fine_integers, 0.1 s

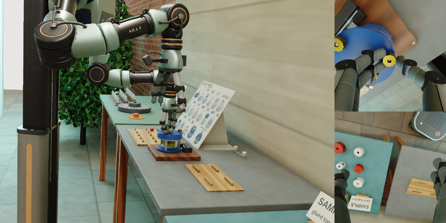R 384 -371 349, 3 0 -100, -50 87 -1, 126, tips 0 -75 146, 12 74 147, -12 74 147. L 371 255 129, 0 0 -100, -48 -88 0, 14, tips 0 17 146, 12 -15 147, -12 -15 147. Base. Camera 407 -1477 519, -2 98 -18, 100 4 7
38356,-37093,34878,-8085,30091,-61,12610,0,-7494,14556,1151,7369,14672,-1152,7369,14672,37108,25514,12851,-30411,7836,62,1430,0,1676,14610,1151,-1477,14715,-1152,-1450,14667,0,0,0

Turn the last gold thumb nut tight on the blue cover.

38340,-37085,34883,-8085,30091,-72,12610,0,-7487,14559,1151,7361,14675,-1152,7361,14675,36997,25602,12777,-27799,14592,74,0,0,1469,14539,1152,-1268,14664,-1151,-1150,14672,3,5,2
